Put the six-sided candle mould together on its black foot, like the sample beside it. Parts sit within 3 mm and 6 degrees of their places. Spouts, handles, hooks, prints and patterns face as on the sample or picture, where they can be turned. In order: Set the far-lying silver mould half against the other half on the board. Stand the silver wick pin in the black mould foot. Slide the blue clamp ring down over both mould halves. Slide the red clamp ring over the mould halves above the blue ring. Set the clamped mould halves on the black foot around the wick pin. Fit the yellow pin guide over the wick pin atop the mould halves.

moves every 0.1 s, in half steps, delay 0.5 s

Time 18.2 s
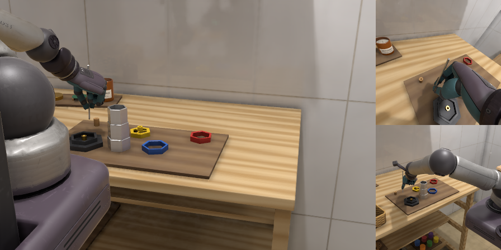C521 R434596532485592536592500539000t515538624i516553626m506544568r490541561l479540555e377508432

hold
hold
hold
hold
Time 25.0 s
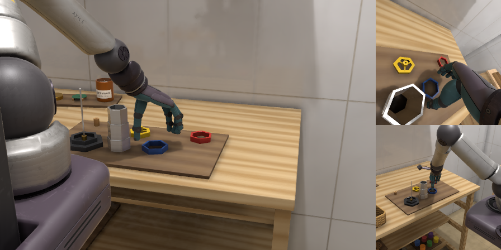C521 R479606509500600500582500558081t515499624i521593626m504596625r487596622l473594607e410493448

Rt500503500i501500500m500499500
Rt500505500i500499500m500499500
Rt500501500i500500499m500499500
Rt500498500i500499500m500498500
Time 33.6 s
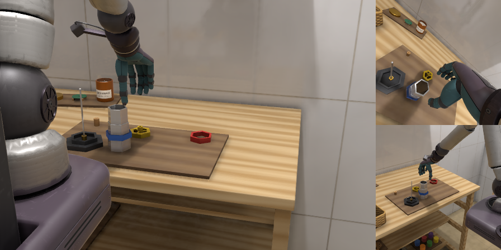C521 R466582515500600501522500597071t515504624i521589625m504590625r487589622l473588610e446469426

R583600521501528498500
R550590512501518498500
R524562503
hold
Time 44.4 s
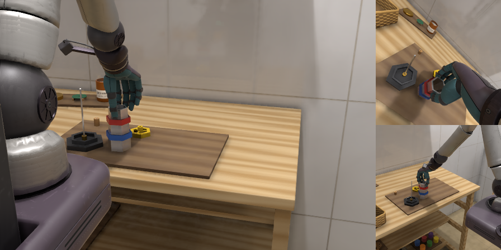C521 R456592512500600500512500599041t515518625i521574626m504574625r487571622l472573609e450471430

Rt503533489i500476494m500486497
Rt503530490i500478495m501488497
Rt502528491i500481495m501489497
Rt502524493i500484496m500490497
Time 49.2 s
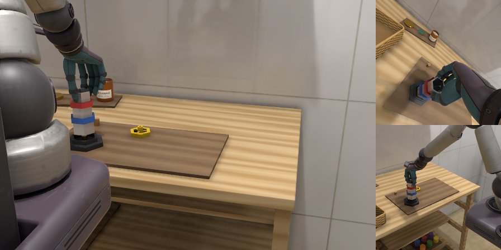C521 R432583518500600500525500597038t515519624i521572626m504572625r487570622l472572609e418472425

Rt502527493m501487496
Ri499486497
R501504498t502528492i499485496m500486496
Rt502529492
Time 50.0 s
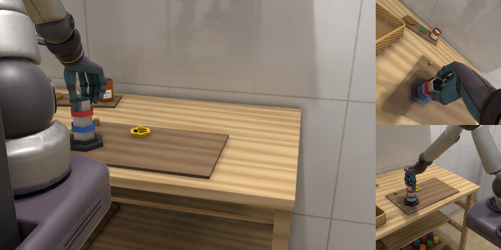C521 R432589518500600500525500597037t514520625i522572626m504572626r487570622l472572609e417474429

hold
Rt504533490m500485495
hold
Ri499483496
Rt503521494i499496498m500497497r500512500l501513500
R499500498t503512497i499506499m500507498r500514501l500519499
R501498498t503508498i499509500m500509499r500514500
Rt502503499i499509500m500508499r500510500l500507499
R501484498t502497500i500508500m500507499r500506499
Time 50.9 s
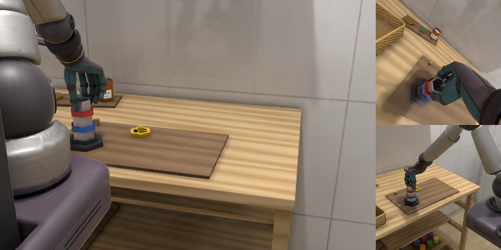C521 R432589518500600500525500597037t514520625i521571625m504572625r487570622l472572609e417474429

R501458498t501492501i501507500m500507500
R518442505501502502500t500489501i501505500m500506501
R550440521501504502500t499489501m500503502
R587458539500506500500t499489500
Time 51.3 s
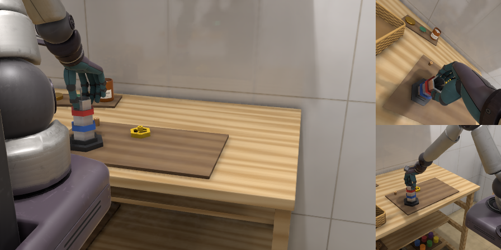C521 R432589518500600500525500597040t515524623i520579625m504579624r487584622l472590609e417474429

R614488554500508500500t499491500
R626520561500510500500
R628550560502512499500t499497500
R618576555502512499500
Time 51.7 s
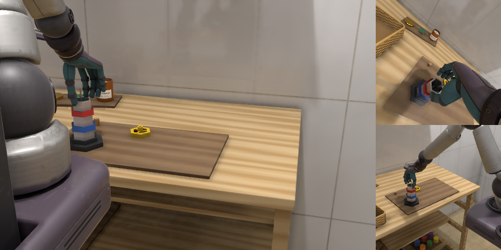C521 R432585518499600500525500597056t517517624i521588625m504588624r487590621l472591608e418472427

R601594545502510499500
R576600532500508500500
R547594519
R525572507
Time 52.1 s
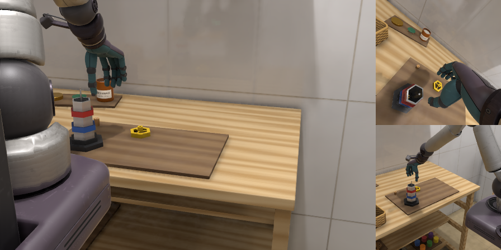C521 R447581525499600500529500596068t516506624i521589625m504589626r487590621l472591608e428473431

R511542501502502499500
hold
hold
hold
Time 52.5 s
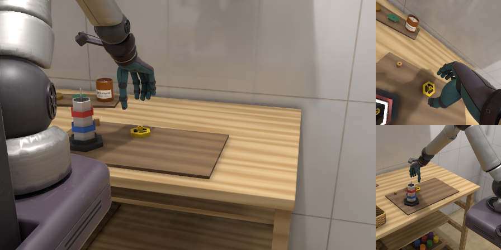C521 R464594534500600500534500594069t515504624i521589625m504589626r487590621l472591608e438482445

hold
hold
hold
R501522498
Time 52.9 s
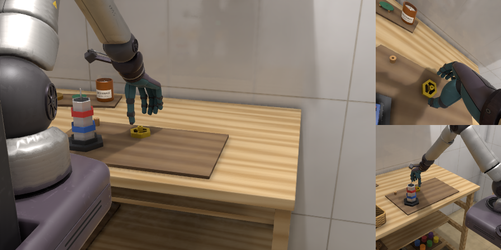C521 R467603535500600500536500593069t515504624i521589625m504589626r487590621l472591608e440487450

R502544499
R502560499500498500500
R502560499
R501542498
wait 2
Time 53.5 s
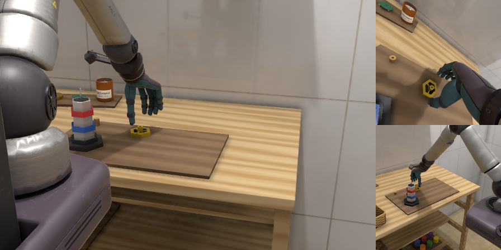C521 R467604535500600500536500593069t515504624i521589625m504589626r487590621l472591608e440487451

hold
hold
hold
hold
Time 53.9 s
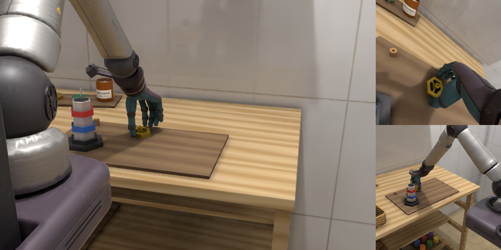C521 R467613535500600500535500594069t515504624i521589625m504589626r487590621l472591608e442492455

Rt500506500i500494500m500495500r500494500l500495501
hold
Ri500494500m500495500r500495500l500495500
Rt500505500i500495500m500495500r500495500l500496500
Rt500505500i500495500m500495500r500495500l500496500
Ri500495500m500495500r500495500l500496500
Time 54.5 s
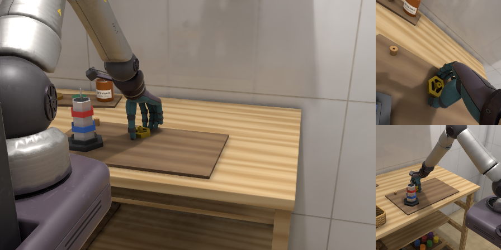C521 R467614535500600500535500594069t515505624i521589625m504589626r487590621l472591609e442493456

Rt500504500i500495500m500494500r500495500l500496500
Rt500499500i500501500m500494500r500495500l500496500
Rt500501500i500500501m500499500r500495500l500494500
Rt501517498i500493499m500497499
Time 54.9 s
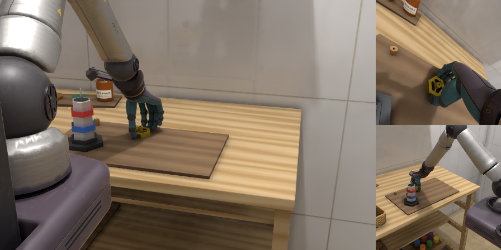C521 R467614535500600500535500594054t515512624i521581625m504582626r487582621l472584609e442493456

Rt502533493i500484497m500494498r500498500
Rt503540488i499479495m501489497
R499486498500498500500m501488496
R495462497500494500500t503538488i499475494m501484496r500497500l500498500
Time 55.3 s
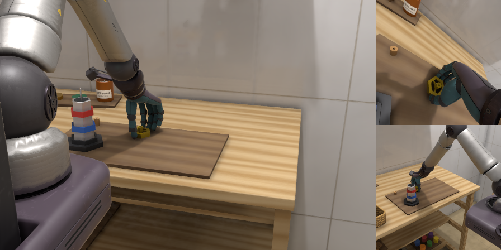C521 R467614535500600500535500594050t515512624i521578625m504577626r487575621l472578609e442493456

R482436495500482500500m500484496
R464416490500462500500
R448406486500444500500
R437398485500430500500
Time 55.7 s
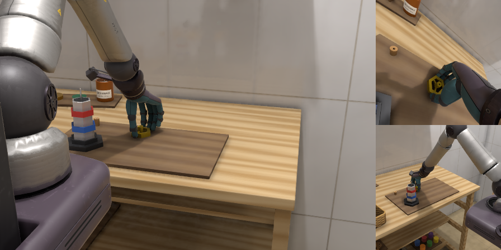C521 R467614535500600500535500594046t515517624i521578625m504578626r488573621l472574609e442493456

R431394487500424500500
R429390486500420500500
R429390486502420499500
R429388486502418501500e591498448
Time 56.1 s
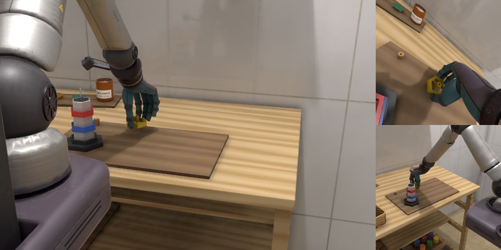C521 R463605534500600500524500597046t515517624i520578625m504578626r488570621l472573609e445488451

R431392485501420502500e575506463
R431396487501422502500e558512477
R440416487501432502500
R451446489501446502500
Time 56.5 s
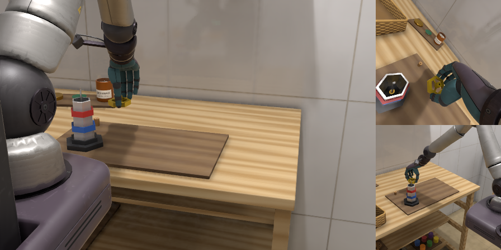C521 R452589532500600499484501599046t515517624i520578625m504578626r488570621l472573609e462481440

R469474493501464502500
R482490495
hold
hold
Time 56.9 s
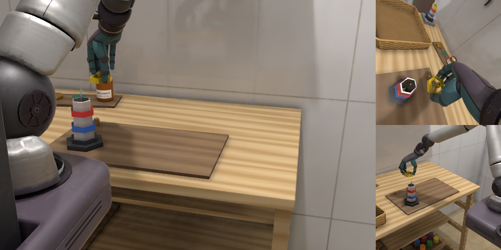C521 R441573531501600500445500583046t515517624i520578625m504578626r488570621l472573609e475480433

hold
hold
hold
hold
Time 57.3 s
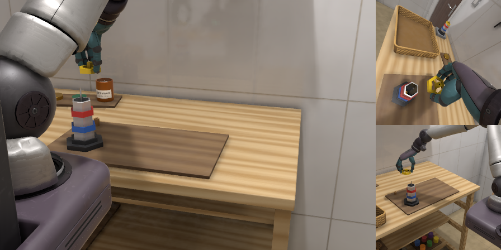C521 R436568530500600501429500571046t515517624i520578625m504578626r488570621l472573609e478483433

R495504475500498500500
R488510453
R484516432501496502500
R482520426
R486528439
R490536459
R494540479
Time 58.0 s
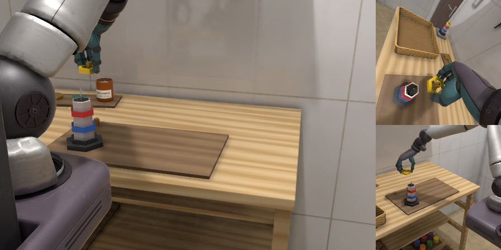C521 R436569529500600501429500570046t515517624i520578625m504578626r488570621l472573609e479483433

R497542488
R499540496
R499538498
R500534500
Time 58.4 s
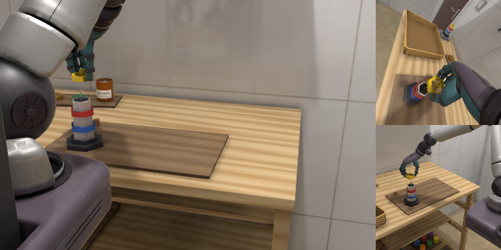C521 R433572519499600501428499569046t515517624i520578625m504578626r488570621l472573609e480480427

R500532500t502538488
R500532500
R500530500
hold
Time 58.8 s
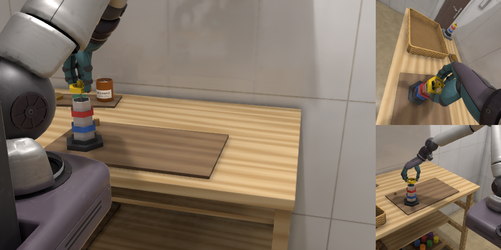C521 R433578517499600501428499569046t515517624i520578625m504578626r488570621l472573609e481481428

R499512498
hold
hold
hold
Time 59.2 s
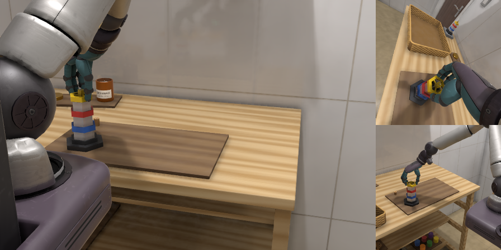C521 R432584517499600501428499569046t515517624i520578625m504578626r488570621l472573609e482484431

hold
hold
R501490498
R501476498
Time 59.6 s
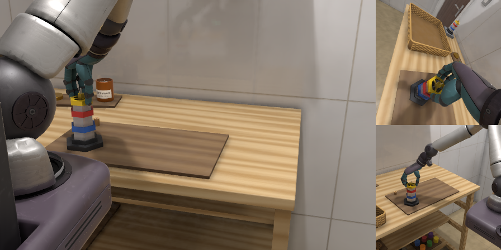C521 R432586517499600501428499569046t514517624i520577625m504578626r488570621l472573609e483485432

R501462498
R501450498
R501446498
R499448498
R500450500
R501452504
R505460517
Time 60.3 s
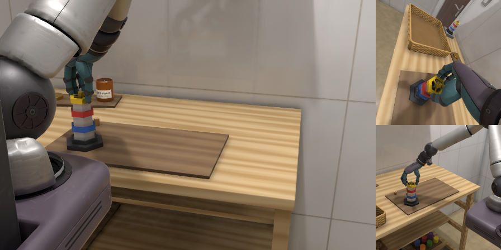C521 R432583517499600501428499569046t514517624i520578625m504578626r488570621l472573609e482484431

R509470531
R512480542
R514486548
R514488548
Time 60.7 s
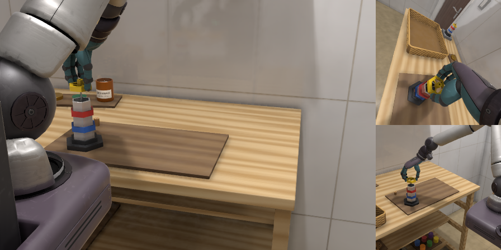C521 R432576517499600501428499569046t514517624i520578625m504578626r488570621l472573609e481480428

R515490544
R509492531
hold
hold
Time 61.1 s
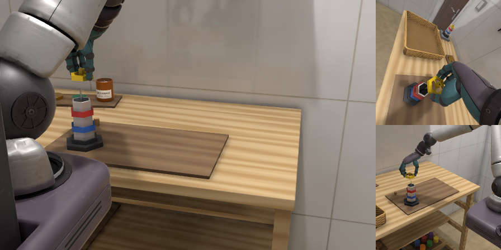C521 R433570521499600501428499569046t514517624i520578625m504578626r488570621l472573609e480480428

R502498499
hold
Rt504538487i500476495
hold
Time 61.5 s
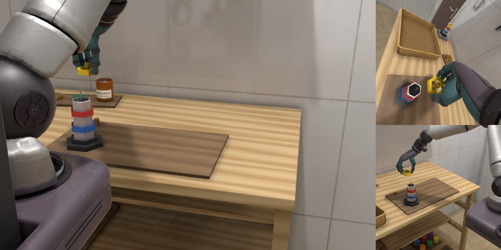C521 R435569528499600500428499569046t514517624i520578625m504578626r488570621l472573609e480483433

hold
R495504476
R488508453502500501500
R483514434
R481518428502502501500
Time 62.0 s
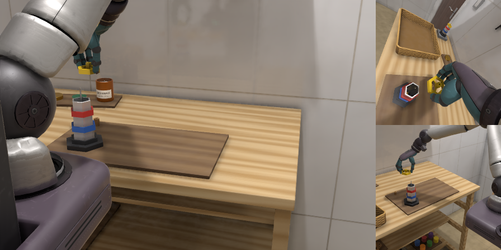C521 R436569529499600501428499569046t514517624i521578625m504578626r488570621l472573609e480483433

R485528442502502501500
R491536463
R494540481
R500542492
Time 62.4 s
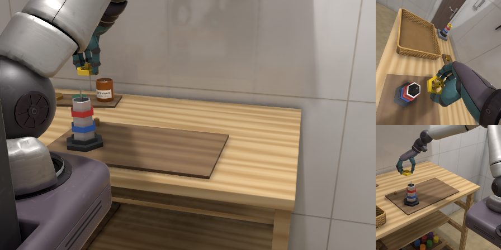C521 R435569527499600501428499569046t515518624i521578626m504578626r488570621l472573609e480482432

R500540494
R501538496
R501534498
R499532498
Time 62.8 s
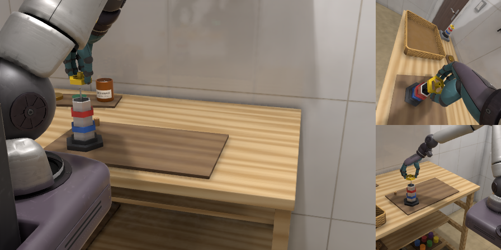C521 R432573518498600503428497570046t515518624i521578626m504578626r488570621l472573609e481480427

R499530498
R499528498
R501520498
hold
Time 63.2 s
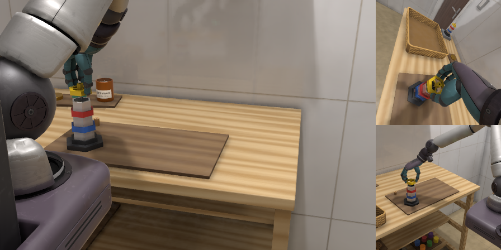C521 R432580517498600502428497570046t515518624i521578626m504578626r488570621l472573609e482482429

hold
hold
hold
hold
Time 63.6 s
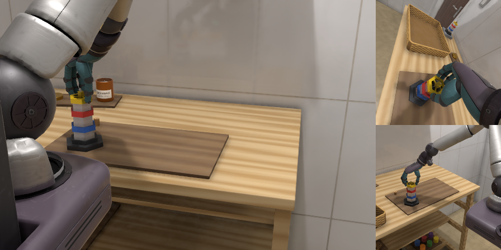C521 R432585517498600502428497570046t515518624i521578626m504578626r488570621l472573609e483484431

hold
R499502498t502520496i500487498m500492498
R499498498t499500500i500499500m500499500
Rt500498500i500502500m500502500r500502500l500502500
R501494498t500497500i500504500m500504500r500505500l500505500
R501478496t500490500i500510500m500510500r500513500l500514500
R501454496t500483499i500515499m500514499r500516501l500519498
R501430489t500488500i500509500m500508500r500516500
R503416480t500496500i500503500m500503500
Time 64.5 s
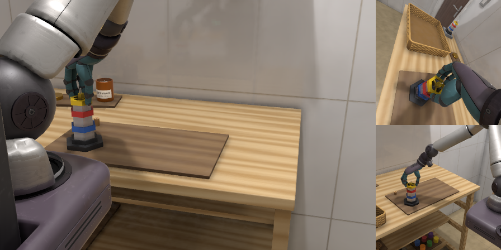C521 R432586517498600502428497570047t515516624i521578626m504579626r488570621l472573609e483485432

R503414462498500499500l501501500
R504418444i500499500
R503432441495500497500
R503448447
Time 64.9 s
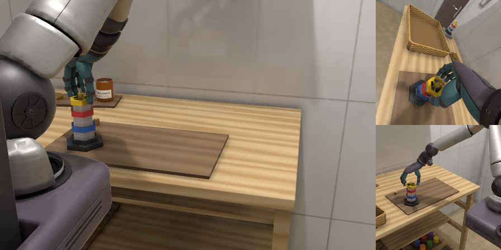C521 R432583517498600502428497570068t515506624i521589626m504589626r487582622l472587609e483484430

R502468464
Rt500501500
hold
hold
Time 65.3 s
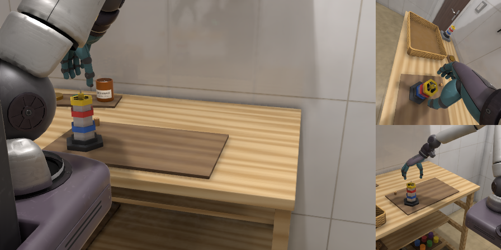C521 R433570513499600502428498570076t515501624i521592626m504592626r487592621l472593608e480476421

hold
hold
hold
hold
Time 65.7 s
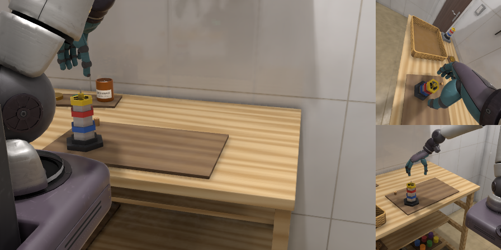C521 R433564506500600501429499570075t515502624i521592626m504592626r487592621l473593608e477472414

hold
hold
hold
hold
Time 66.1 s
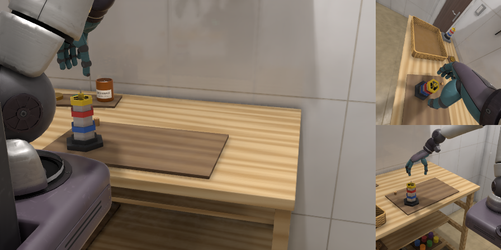C521 R433564506500600500428499570075t515502624i521592626m504592626r487592621l473593608e477472413

hold
hold
hold
hold
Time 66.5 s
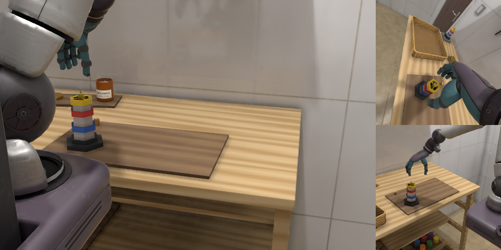C521 R433564506500600500428499570075t515502624i521592626m504592626r487592621l473593608e477472413

done
